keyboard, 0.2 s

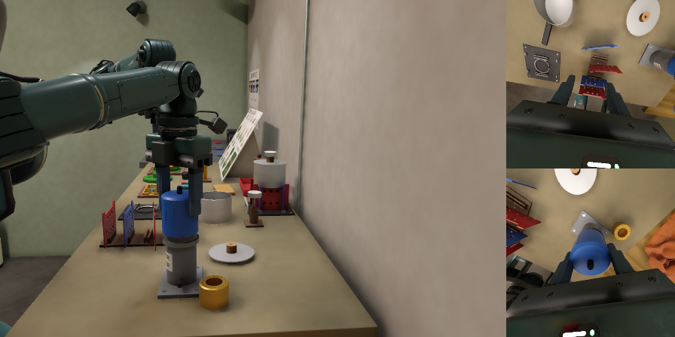R -123 194 633, 0 100 0, 83 0 -56, 61. L -208 133 863, 0 100 0, 11 0 -99, 56. Base. Camera 1181, 0 20 98, 100 -2 0

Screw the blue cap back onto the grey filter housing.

R> f5 x9
